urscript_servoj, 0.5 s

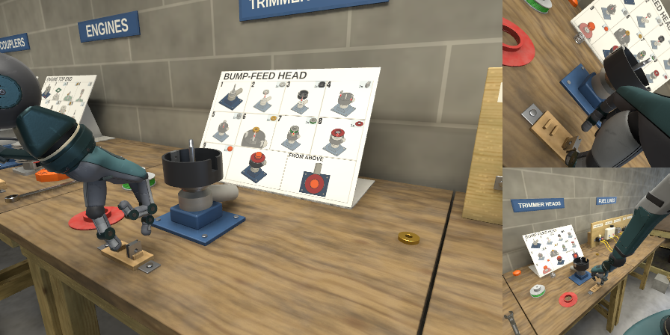R joints -11 13 142 -12 -15, 464 86 44, 6 -15 -99, 92 39 0, 20, tips 15 22 124, 15 72 125, 7 43 74. Torso joints 609. Base. Camera 394 -363 263, 50 82 -29, 85 -53 -2
servoj([-0.1941, 0.2238, 2.4704, -0.2126, -0.2581])
rq_move(201)
set_thumb([0.015, 0.022, 0.124])
set_index([0.015, 0.072, 0.125])
set_middle([0.007, 0.043, 0.074])
set_torso([0.609])
set_base([0.000, 0.000, 0.0000])

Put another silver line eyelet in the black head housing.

servoj([-0.1944, 0.2570, 2.4734, -0.2503, -0.2578])
rq_move(222)
set_thumb([0.015, 0.028, 0.124])
set_index([0.015, 0.065, 0.125])
set_middle([0.007, 0.043, 0.073])
